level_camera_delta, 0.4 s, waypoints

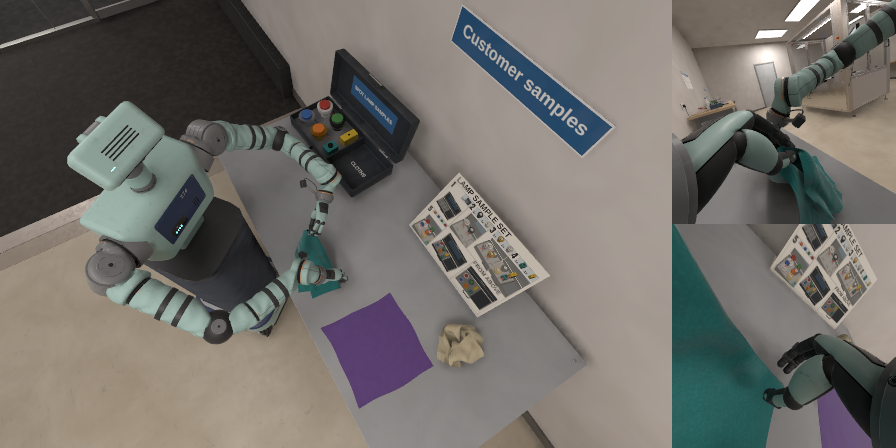R -26 1169 339, 1 100 0, 99 -1 12, 33, tips 13 17 104, 18 63 105, 4 63 105. L -107 1054 481, -48 75 -46, -31 35 88, 0, tips 13 -36 102, 18 -47 105, 3 -46 103. Base. Camera 1207, -1 90 44, 100 2 0

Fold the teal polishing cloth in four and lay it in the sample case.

R500507500500500500501t500499500i500500500m500501500 L500500500t501491496i499509497m500500500 B500500500
